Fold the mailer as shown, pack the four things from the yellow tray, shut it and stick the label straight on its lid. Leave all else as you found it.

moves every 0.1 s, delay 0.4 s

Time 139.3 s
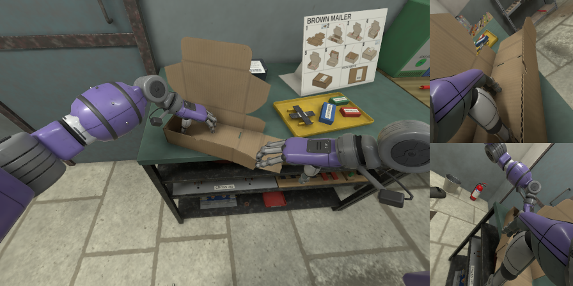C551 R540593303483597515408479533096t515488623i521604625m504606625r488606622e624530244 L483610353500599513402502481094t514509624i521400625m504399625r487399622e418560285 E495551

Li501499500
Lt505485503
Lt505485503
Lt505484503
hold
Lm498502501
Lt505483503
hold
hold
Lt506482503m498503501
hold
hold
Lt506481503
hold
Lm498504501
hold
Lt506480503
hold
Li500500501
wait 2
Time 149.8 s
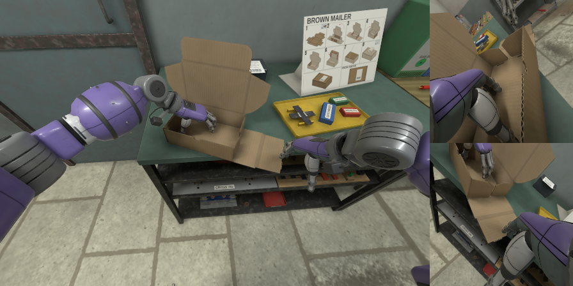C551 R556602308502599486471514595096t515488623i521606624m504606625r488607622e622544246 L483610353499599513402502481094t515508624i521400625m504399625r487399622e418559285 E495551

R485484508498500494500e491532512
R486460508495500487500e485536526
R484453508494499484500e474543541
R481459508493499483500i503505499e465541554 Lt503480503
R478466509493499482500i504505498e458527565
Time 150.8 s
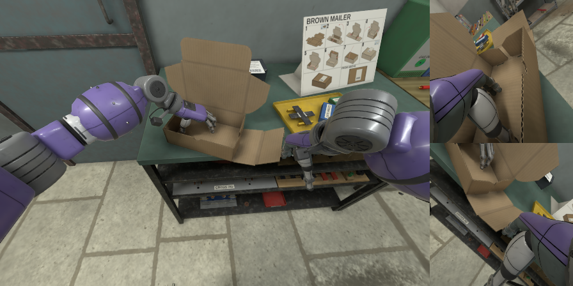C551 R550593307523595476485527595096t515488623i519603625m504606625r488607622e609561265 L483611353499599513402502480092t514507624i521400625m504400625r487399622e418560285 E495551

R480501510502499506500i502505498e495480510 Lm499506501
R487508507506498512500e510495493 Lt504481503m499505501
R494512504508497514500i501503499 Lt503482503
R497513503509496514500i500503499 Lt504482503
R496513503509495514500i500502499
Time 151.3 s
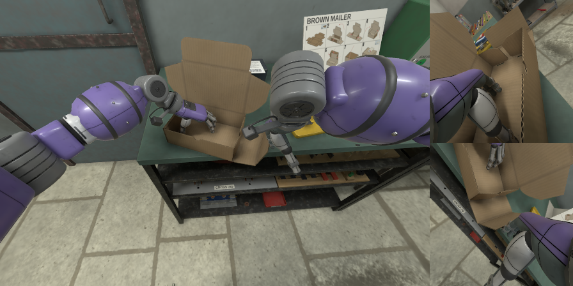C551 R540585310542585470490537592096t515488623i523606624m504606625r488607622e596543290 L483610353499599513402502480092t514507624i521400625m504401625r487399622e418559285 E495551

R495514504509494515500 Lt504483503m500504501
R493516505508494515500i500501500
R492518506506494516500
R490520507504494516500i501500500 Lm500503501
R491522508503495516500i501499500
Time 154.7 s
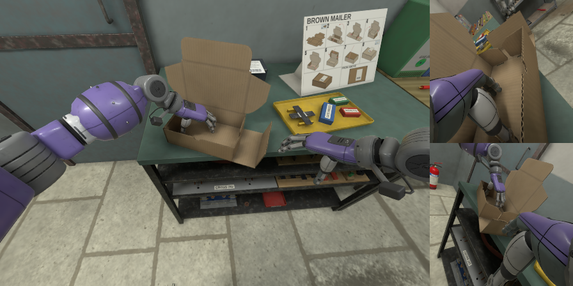C551 R555596310482598510435481574096t515488623i521606624m504607625r488607622e625526237 L483610353499599513402501481092t515507624i521400625m504401625r487399622e418559285 E495551

Lm499495500
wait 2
Re500505497 Le501508496
hold
Re500507497 Lm500495500e501508496
Lt505489502
Re500506497 Le501508496
Li499501500
Re500506497 Le501509496
hold
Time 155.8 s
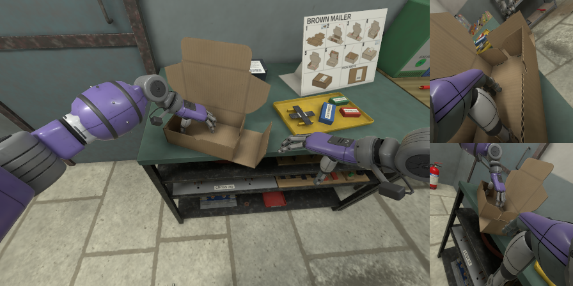C551 R555597310482598510435481574096t515488623i521606624m504607625r488607622e625528236 L483610353499599513402501481092t515507624i521399625m504400625r487399622e418559285 E495551

Re500507497 Li499502500m500498500e501509496
hold
Re499508496 Lt505489502
Re499509495 Lm501499501
Re499510496
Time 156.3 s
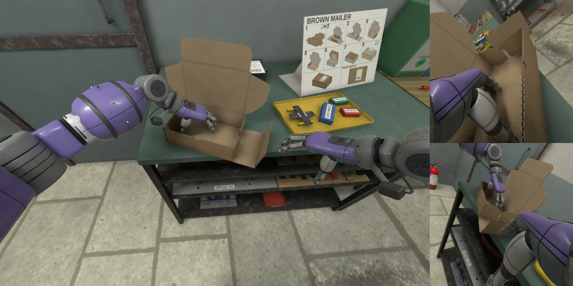C551 R555596310482598510435481574096t515488623i521606624m504607625r488607622e625531235 L483610353499599513402501481093t515507624i521399625m504398625r487399622e418559286 E495551

Re499510496 Li500502501
Re499512495
Re498515495 Lm500499501
Lm500500501
hold
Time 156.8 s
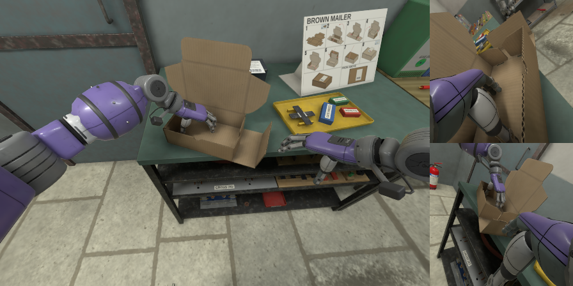C551 R555597310482598510435481574096t515488623i521606624m504607625r488607622e625535233 L483610353499599513402501481093t515507624i521400625m504398625r487399622e418559285 E495551

hold
hold
Lm500501500
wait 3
Re501494502
Re501489505 Lt505488503m500502501
Re502486505 Li501501501
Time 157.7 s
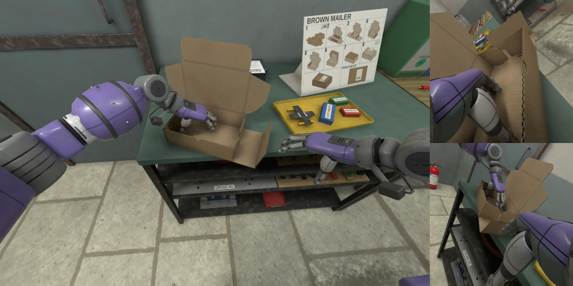C551 R555596310482598510435481574096t515488623i521606624m504607625r488607622e625539232 L483610353499599513402501481093t515507624i521400625m504398625r487399622e418559285 E495551

hold
Re502490504 Lt504488502
Lt501493501i500501500
Re501491504 Lt500489502i500505501m500503500
Lt500482503i500509501m500505500
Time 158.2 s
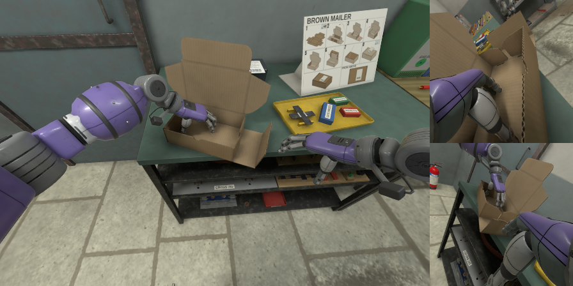C551 R555597310482598509435481574096t515488623i521606624m504607625r488607622e625536233 L483610353499599513402502481092t515507625i521400626m504399625r487399622e418559285 E495551

Re500491504 Lt501484503i500508501e501506496
Lt501486502i500507501
Re500494503 Lt501489502i501505501m500501500e500507497
R500500502 Lt501491502i501503501
Re500494503 Lt501493501i501502500m501500500e500507497
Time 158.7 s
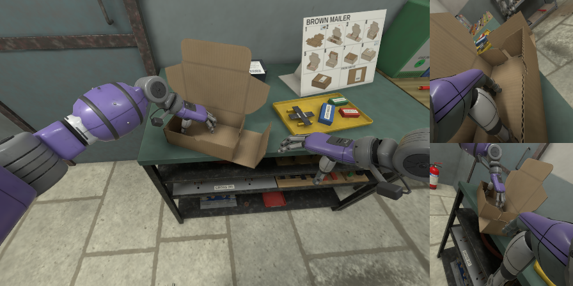C551 R555597310482598510435481574096t515488623i521606624m504607625r488607622e625533235 L483611353499599512402502480092t514508624i520401626m504401625r487399622e418560285 E495551

Lt501494501i501501500m500499500
Re500494504 Lt501495501e500507497
Lt501495501
Re500493503 Lt501496501i501500500e500507497
hold
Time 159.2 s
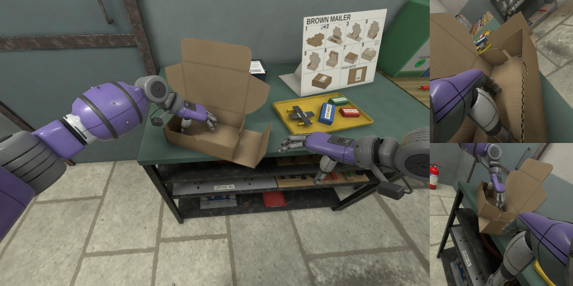C551 R555597310482598510435481574096t515488623i521606624m504607625r488607622e625529236 L483611353499599512402502480092t514508624i520401625m504402625r487399622e418559286 E495551

Re499493504 Lt501497501e501507498
hold
Re499493503 Lm500498500
Le502511496
Re499492504
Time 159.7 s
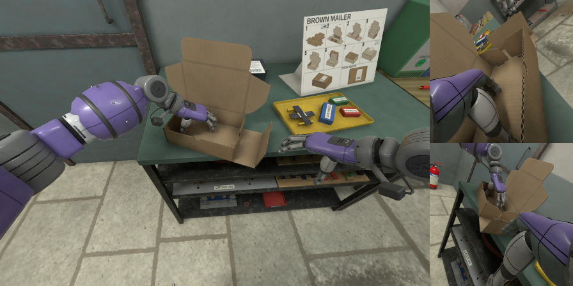C551 R555596310482598509435481574096t515488623i521606624m504607625r488607622e625526237 L483610353499599512402502480093t514509624i520401625m504402625r487399622e418559286 E495551

Re499490505
Re499489505 Li501499500
Re498490506
R499501502500499501500t500505501i500495501m500497500r500497500e498490506
R494502504504498505500m500495500r500495500e498495507
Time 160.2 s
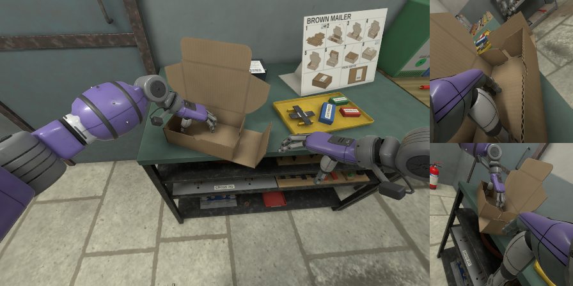C551 R555596310482598510435481574096t515488623i521606624m504607625r488607622e625523239 L483610353500599512402502480093t514509624i520401625m504400625r487399622e418559285 E495551

R490504506509497510500t500504501i500496501m500495500e499497508
R488505506512497513500m500496500r500497500e498500512
R488505506512497513500e499505511
R488505506512496513500
R488506506512496513500
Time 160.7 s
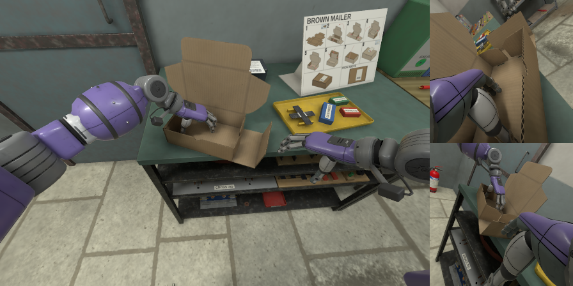C551 R554597311478597513435475572095t515492624i521601625m504603625r488603622e624518242 L483610353500599512402502480093t514509624i520401625m504400625r487399622e418559285 E495551

R489506505512497513500
R490506505512497514500
R491507505512497514500
R491508505512496513500
R489509505512496512500
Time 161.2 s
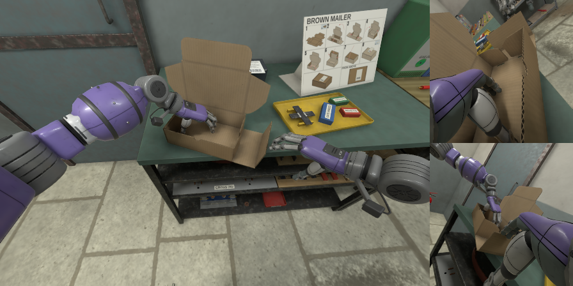C551 R547598314455584531440446559092t515493624i521600625m504600625r488601622e624524245 L483611353500599512402502480093t514509624i520401625m504400625r487399622e418559285 E495551

R489509504512496512500
R490509504511497513500
R491510505511497513500
R490511505512497513500
R489511506512497512500
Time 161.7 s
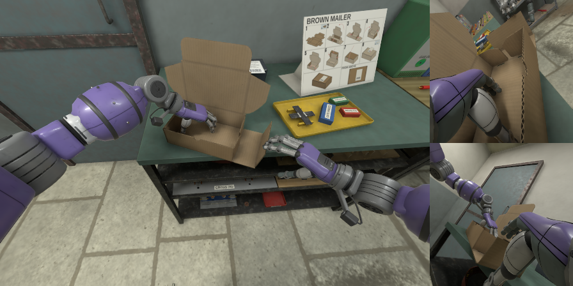C551 R541601316435562543452422541092t515493624i521600625m504600625r488601622e622550237 L483611353500599512402502480093t514509624i520401625m504400625r487399622e418559285 E495551

R485509509509497510500
R481506513506498506500
R477503516502499503500
R478500516
R486493512
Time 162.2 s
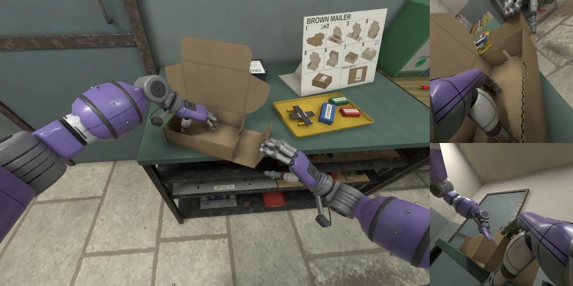C551 R535605318421536550470407520092t515493624i521600625m504600625r488601622e613570237 L483611353500599512402502480093t514509624i520401625m504400625r487399622e418559285 E495551

R495486507500499499500
R499482505500498499500
R499481506500497499500
R495481509498497498500
R491480511497497495500t498503501
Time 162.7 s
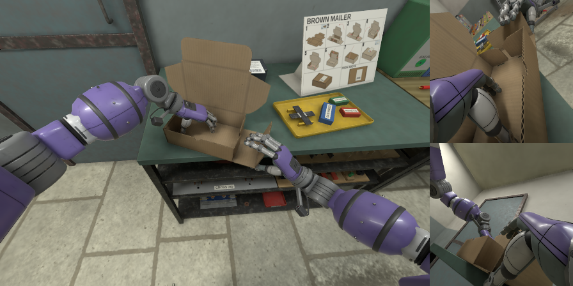C551 R526603323419531549474405517093t515493624i521600625m504600625r488601622e605579243 L483611353500599512402502480094t514509624i520401625m504400625r487399622e418559285 E495551

R485483513495498490500t497504501
R481488514493500487500t496506501
R478492514491502484500t495506501
R477495513491504484500t495506501
R480498513491507485500t495506501
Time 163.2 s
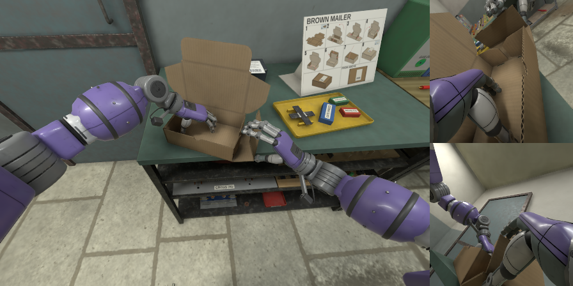C551 R523594326418537544468407518096t518489624i521600625m504600625r488601622e609574246 L483611353500599512402502480094t514509624i520401625m504400625r487399622e418559285 E495551

R483501512492510487500
R490503511493513490500t496506501
R495504509493516493500
R498505508493517494500
R499505509494517494500
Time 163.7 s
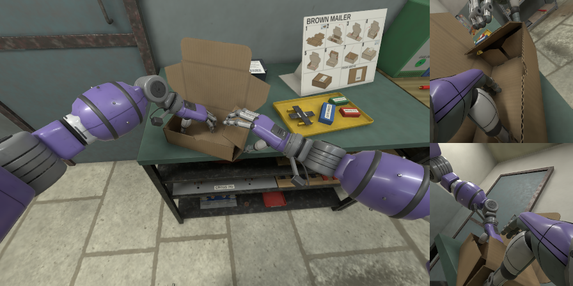C551 R514591331435563542447423535093t516492624i521600625m504600625r488601622e611566255 L483611353500599512402502480094t513509624i520401625m504400625r487399622e418559286 E495551

R499504509494518494500t498504501e483525497
R499504509493518494500e480526500
R499505509493518494500t499504501e477525505
R499505510493517494500t500504501
R498506510491512494500t501504501
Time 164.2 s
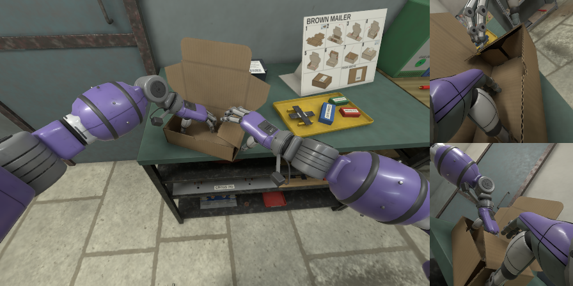C551 R513593335457576548451435558091t513494624i521600625m504600625r488601622e608571256 L483611353500599512402502480094t513509624i520401625m504400625r487399622e418559286 E495551

R498507509488505493500
R499509508486502493500t502504501
R499509507486502494500t502503501
R499509506486502494500t502502501
R500509506485501493500
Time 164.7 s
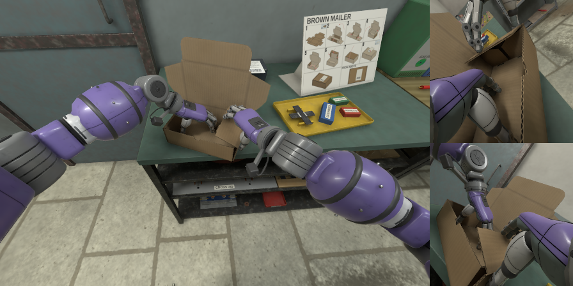C551 R513594338478587545462450578092t513494624i521600625m504600625r488601622e598581259 L483610353500599512402502480094t513509624i520401625m504400625r487399622e418559286 E495551

R499510506484499492500t502501500
R498510505484498492500
R497512505484500493500
R496512506484501493500m499499501
R496512504487499494500t500499500r499499500
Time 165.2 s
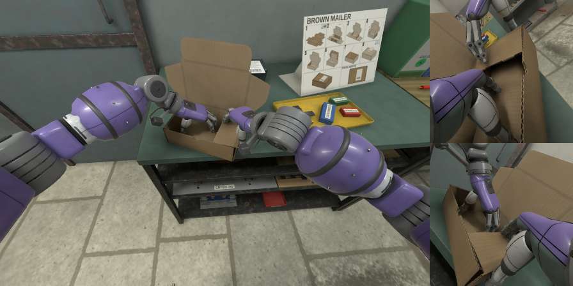C551 R513598339490597522460476588091t515495625i521600625m505600625r488601622e593578271 L483610353500599512402502480094t513509624i520401625m504400625r487399622e418559285 E495551

R496508501492496497500i500497500m500497500r499497500
R497508499494495498500t500510502i500494501r500492500
R497509499495495498500t501523503i500489502m500494500
R498509498495495498500t502535501i500484502m500492500
R498510498496496498500t503536499i500484501m500492500
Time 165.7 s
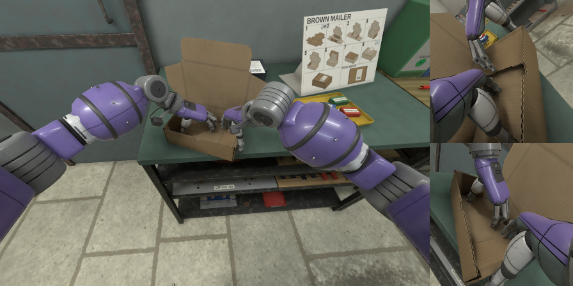C551 R512602339501600499457501590093t515492624i521600625m504600626r487603621e585575281 L483610353500599512402502480094t513509624i520401625m504400625r487399622e418559285 E495551

R498510499498496499500t503532497i500487500m500492500r500492502
R498510500499495500500t503528495i500490498m500491499
Rt504526493i500489496m500485498
Rt503515497i500497498m500491499r501498500
Rt503508499i500504500m500497501
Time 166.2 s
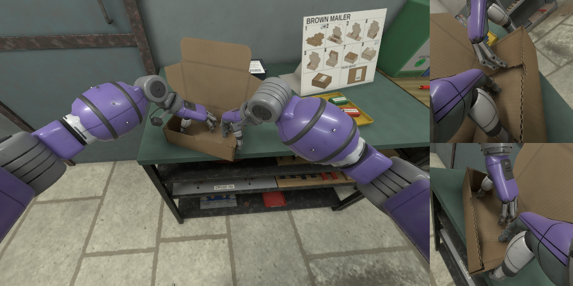C551 R512603337505600492449509585059t513512626i521580627m504591625r488598621e584573283 L483610353500599513402502480094t513509624i519401625m504400625r487399622e418559286 E495551

Rt503503500i500508501m500501501
Rt502502500i500505500
R498506502501498501500t501502500i500498500m500500499
R498506500501495501500t500501500m500500499r500501500
R499507498501494501500t501500500i500498500m500501500r500503500
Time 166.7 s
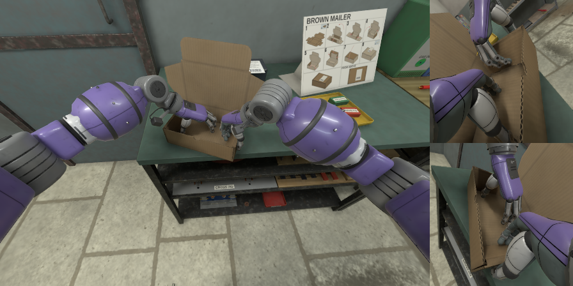C551 R512604336505600492445510583047t512516624i521573625m504582625r488593622e584573282 L483610353500599513402502480094t513509624i519401625m504400625r487399622e418559286 E495551

R500506497501493501500t501501500i500499499r500502500
R500506497501492501500t501500500i500501500m500501500r500502500
R500505498501492501500t500501500i500501500m500499500r500499500
R500504498500492501500i500499500m500498499r500498500
R501504497500491501500t503502500i500501500m500500501
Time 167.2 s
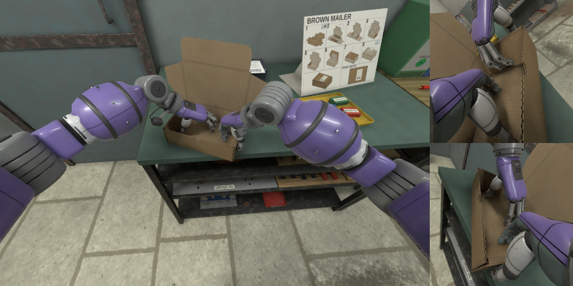C551 R512605336505600493440508579050t512514624i521573625m504585625r488595622e585573282 L483610353500599512402502480094t513509624i520401625m504400625r487399622e418559285 E495551

R501504497501490501500t503506500i500498500m500499500r499494500
R501504497501490501500t503506500i500496500m500499500r499489500
R501504497501490502500t501505500m500498500r500485500
R502503498501491502500t501504500i500494500m500497500r500485500
R502502498501492502500t500503499r500499500e509495496
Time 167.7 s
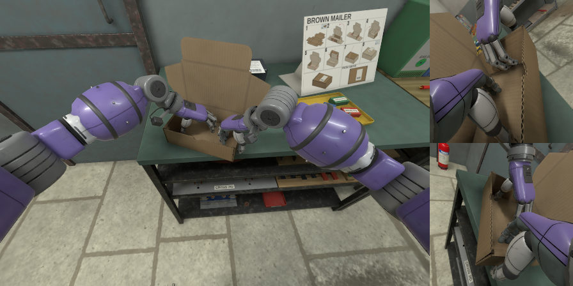C551 R512607334504600496428506569050t514515624i521576625m504585625r488594622e588573280 L483610353500599512402502480094t513509624i520401625m504400625r487399622e418559285 E495551

R502501498501493502500t500503500i500495500m500497500r500498499
R503500498502492503500t500503499i500495499m500497500r501498499
R503500498502491504500t500503500m500497500r500499500
R504500499502490505500t500503500i500493499r500499500
R504500499503489506500m500498500r500499500
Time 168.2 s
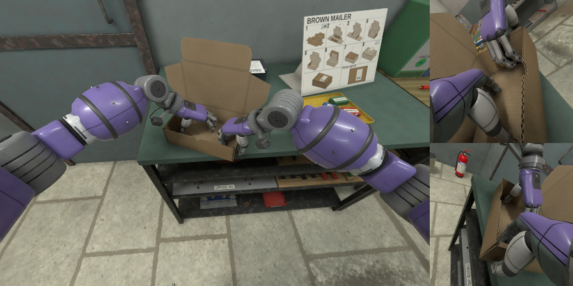C551 R513608332501600499418501557039t515523624i520572625m504582625r487581622e592572278 L483610353500599512402502480094t514509624i520401625m504400625r487399622e418559285 E495551

R504500498503488508500t500503500i500493499m500498500
R505500498503488509500t500504499i500492499m500497500r500499500
R505499500503493509500t500505499i500491499m500497500r500499500
R504499501503497508500t500506499i501489498m500497500r500498500
R504497501503500508500t500506499i501487498m500497500
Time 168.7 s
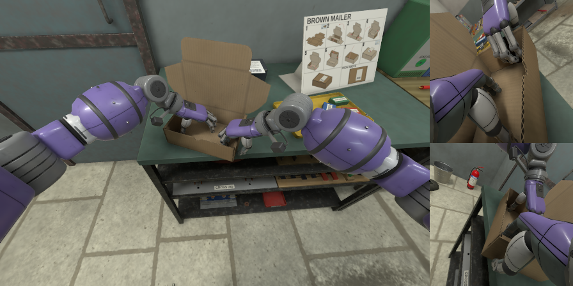C551 R514607330493600504409492542033t516527624i520571626m504578625r487578621e596570275 L483610353500599512402502480094t514509624i520401625m504400625r487399622e418559285 E495551

R504497501503500509500t500506499i500486497m500496500r500498500
R503497501502500507500t501506498i499485496m500496499r500498500
Rt501507498i499483496m500496499r500498500
Rt501507498i500482496m500496499r500498500
R502498502500500499500t501508497i500482495m500496499r500497500
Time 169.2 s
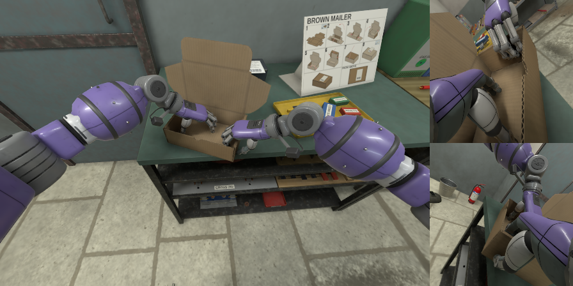C551 R515606330478597508409476533023t516534622i521571627m504573625r487576622e600571269 L484610353500599512402502480094t514509624i520401625m504400625r487399622e418559285 E495551

R501500502498500496500t501510497i500481495m500496499
R500502502496500491500t501511496m500495499r500497500
R500503502495500488500t501512496i499480494r500497499
R500505502496500488500t501513495r500497499
R501505502497500492500t501514495i499479494
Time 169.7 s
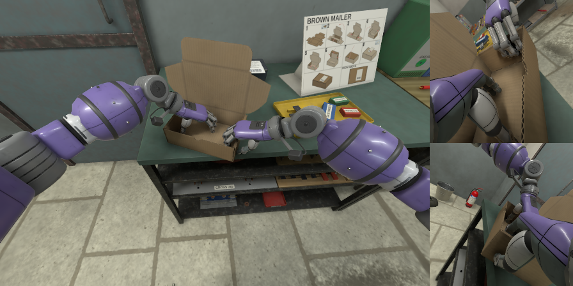C551 R515606330475596509409473532019t516536622i521570627m504571625r487573622e601571267 L484610353500599512402502480094t514509624i520401625m504399625r487399622e418559285 E495551

Rt501516494
Rt501518493i499479494r500499500
R503506501t502519492i499478493m500496499
hold
Rt502521491i499477493r500498500
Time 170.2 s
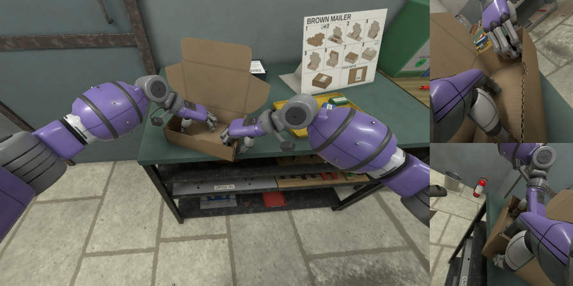C551 R514606330489599504406488533019t516535622i521569627m504570624r487570621e598570274 L483610353499599512402502480094t514509624i520401625m504399625r487399622e418559286 E495551

hold
R503504501501500503500t502523490i499476492m500495499
R504503500502500508500
R505501500503500511500t502525489i498475492m500494499r500497500
R504499500503500511500
R503499501503500507500
R502498502501501503500t503522489i500473490m500492497r501494499
R502498502
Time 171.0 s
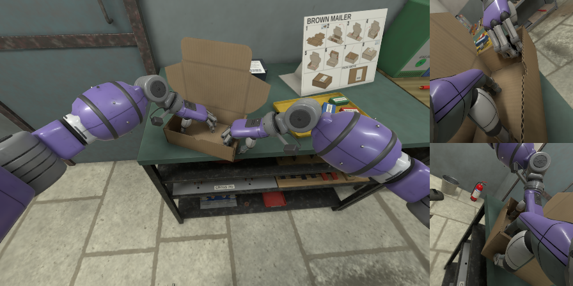C551 R515606330481598507408480533018t516536622i522569627m504570625r487570621e599570271 L483610353500599512402502480094t514509624i520401625m504399625r487399622e418559285 E495551

hold
hold
hold
R502497501501500502500
R503497501502500504500
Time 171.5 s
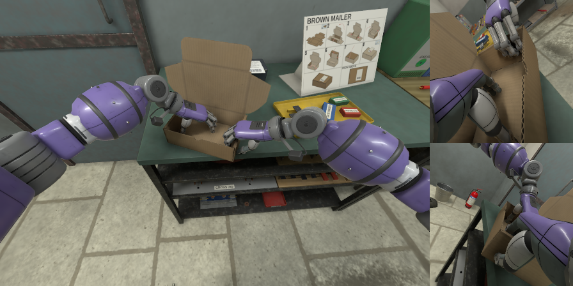C551 R515606330473596509410471532017t515537622i521569627m504570625r488570622e601571267 L483610353500599512402502480094t514509624i520401625m504399625r487399622e418559285 E495551

hold
Rt502521491i499476491m500494498r500494498
R501496502t503522490i499475491m500494498
hold
Rt502523490i498477492m500495499
hold
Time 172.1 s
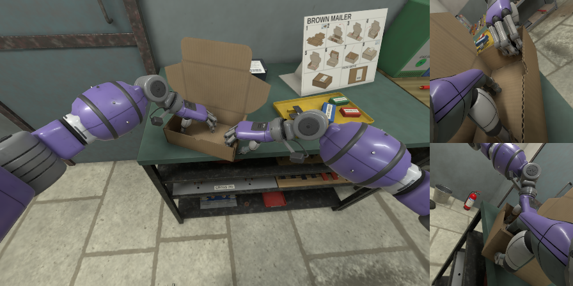C551 R515606330470595511411469532015t516538621i521567626m504568624r488569622e602572266 L483610353500599512402502480094t514509624i520401625m504399625r487399622e418559285 E495551

Rt502524489m500497500r500498500
Rt503525488i498478492m500496499
hold
Rt503525488m500497499r500498500
Rt502526487i498480492m500497500r500497500
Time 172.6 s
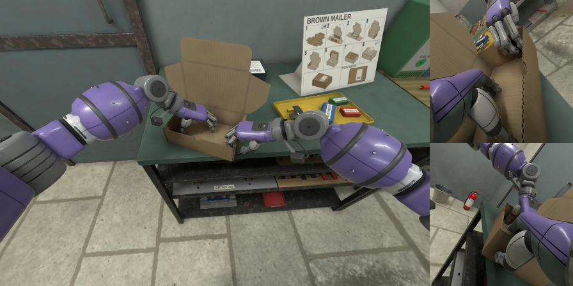C551 R515606330470595511411468532008t516540621i522561626m504564624r488565621e602571266 L483610353500599512402502480094t514509624i520401625m504400625r487399622e418559285 E495551

R498499502498500496500
R497501502496499491500
R496503502494499487500
R496505502494499486500t502527486r500498499
R497505501496500489500
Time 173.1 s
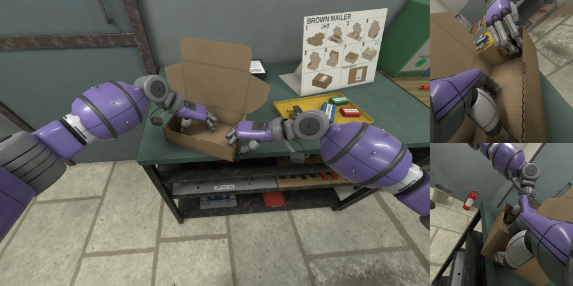C551 R515606330470595511411468532005t516540622i523558626m504561624r488562621e602571266 L483610353500599512402502480094t514509624i520401625m504399625r487399622e418559285 E495551

hold
Rt501528486i494480491
hold
hold
Rt505528486i502482493
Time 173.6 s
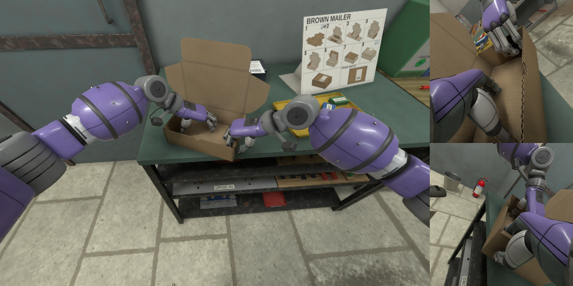C551 R515606330489599504407488534004t517540622i525558626m504560624r488560620e598570274 L483611353500599512402502480094t513509624i520401625m504400625r487399622e418559285 E495551

R499501503500500500500
hold
R499502502
hold
R499501502
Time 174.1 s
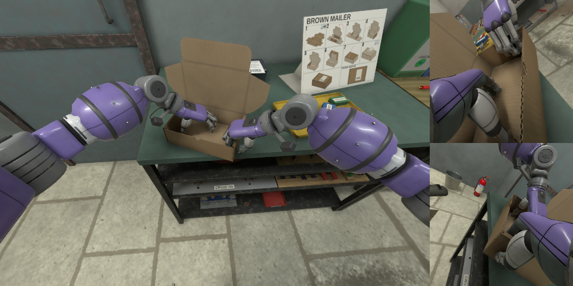C551 R515606330489599504406489533004t514540622i518558626m504560624r487560620e597570274 L483610353500599512402502480094t513509624i520401625m504399625r487399622e418559286 E495551

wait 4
Rt503516493i501489496m500499500r500499500 L495495499t502497501
Rt500502500i500499500m500499500r500499500 L494472500499500500500t502500501i501497500m500498501r500498500
Rt500499500i500501500m500501500r500501500 L497450500500498498500t502504499i501495499m500495500r500495500
Rt500499500i499501500m500502500r500502500 L501444495500495497500t500505499i500495499m500495500r500495500
R501502501498497495500t500499500i499502500m500503500r500503500 L504449489500489494500t500503499e481481496
R501502504497495492500t501496502i502496499m500499501r500499501 L506455486500484492500
R500501504498496494500i503496499m500497501r500497501 L507466484500483491500
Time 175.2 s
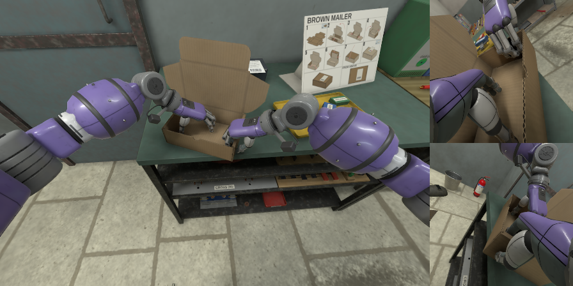C551 R515606329489599504406488533006t514540623i519559626m504561624r487561621e598569273 L482606352499599511402501480094t515507624i521399625m504399625r487398622e416557284 E495551

R502501503499497497500t501497501m500496500r500496500 L509470483500482491500
R511501510499494500500m500495500r500495500 L510474482499482491500
R520501519500489500500m500495500r500495500 L509474482499482491500
R525501526500486500500m500495500r500495500 L509475482500482491500
R526500527500485500500t500502500m500500499r500495500 L509477483500483492500
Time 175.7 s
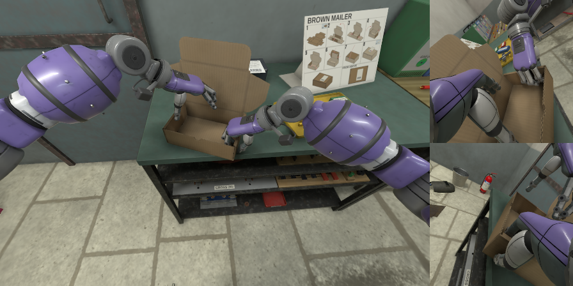C551 R515606330496600501404496529011t515535624i520559626m504561625r487562622e595568277 L485581347507599513409511461096t515512623i521394624m504394625r487393622e407549282 E495551

R525500527500486500500t501510497i499495498m500499499 L505486490500490495500
R525500528500485500500t501517494i499491497m500497498r501497499 L502495496499496497500
R523501529500485500500t502520492i499490496m501495498r501495498
R520500527500486500500
R513500517501491499500t501518494i500490496
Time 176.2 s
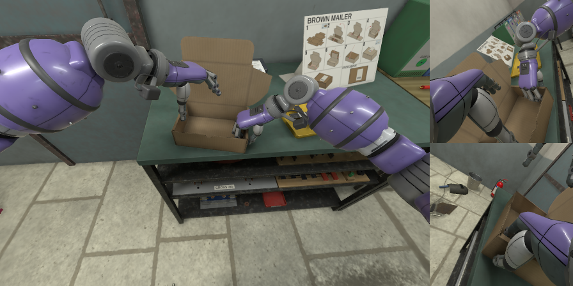C551 R524606340496600500401496511009t515533625i521557625m504556625r487555622e593566281 L489568338517597517428524435096t515512623i521394624m504394625r487393622e402548278 E495551

R505500506t501513495i500492497m500497498r500497499
Rt500505498i500497499m500499499r500499500
Rt499500500i499500500m500501500r500501500
Rt500499500i499501500m500502500r500502500
Rt500499500i500502500m500502500r500503500
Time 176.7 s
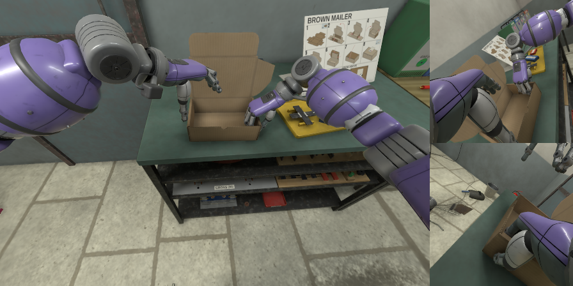C551 R535606352496600499401496487005t516536624i521556625m505555625r487553622e583561291 L490566337519597517431525432096t515512623i521394624m504394625r487393622e401548278 E495551

Rt500498500i500503500m500503501r500503500
Rt500495500i500507500m500507501r500507500
Rt499489500i500512500m500513500r501510499
Ri500511500m500512500r500515500
Rr500510500
